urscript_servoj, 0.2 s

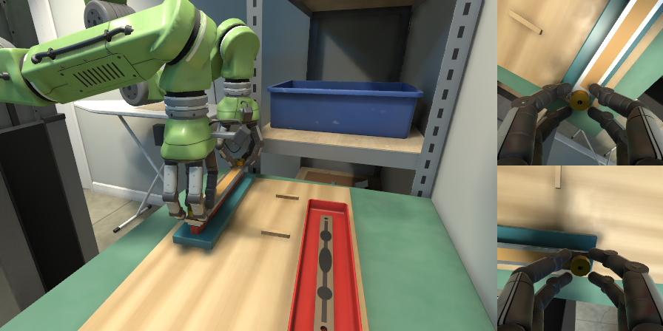R joints -7 -27 64 67 132 131 -134, 438 -155 73, 0 0 -100, 5 -100 0, 21, tips 18 -18 147, 18 19 147, -18 19 147, -18 -19 146. L joints -18 7 9 98 116 153 160, 457 73 73, 0 0 -100, -90 -44 0, 21, tips 18 19 147, 18 -19 147, -18 -18 147, -18 19 146. Torso joints 812. Base. Camera 598 -518 297, -18 91 -37, 98 19 -1
servoj([-0.1174, -0.4690, 1.1140, 1.1730, 2.3075, 2.2919, -2.3371]) # right
rq_move(212) # right
set_thumb([0.018, -0.018, 0.147]) # right
set_index([0.018, 0.019, 0.147]) # right
set_middle([-0.018, 0.019, 0.147]) # right
set_ring([-0.018, -0.019, 0.146]) # right
servoj([-0.3178, 0.1226, 0.1634, 1.7168, 2.0208, 2.6696, 2.7897]) # left
rq_move(212) # left
set_thumb([0.018, 0.019, 0.147]) # left
set_index([0.018, -0.019, 0.147]) # left
set_middle([-0.018, -0.018, 0.147]) # left
set_ring([-0.018, 0.019, 0.146]) # left
set_torso([0.812])
set_base([0.000, 0.000, 0.0000])

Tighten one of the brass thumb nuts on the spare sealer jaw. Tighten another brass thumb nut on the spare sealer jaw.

servoj([-0.1174, -0.4690, 1.1140, 1.1731, 2.3074, 2.2919, -2.3354]) # right
rq_move(234) # right
set_thumb([0.018, -0.012, 0.147]) # right
set_index([0.018, 0.014, 0.147]) # right
set_middle([-0.018, 0.013, 0.147]) # right
set_ring([-0.018, -0.014, 0.146]) # right
servoj([-0.3178, 0.1226, 0.1632, 1.7167, 2.0209, 2.6696, 2.7885]) # left
rq_move(234) # left
set_thumb([0.018, 0.012, 0.147]) # left
set_index([0.018, -0.014, 0.147]) # left
set_middle([-0.018, -0.012, 0.147]) # left
set_ring([-0.018, 0.014, 0.146]) # left
set_base([0.000, 0.000, -0.0001])
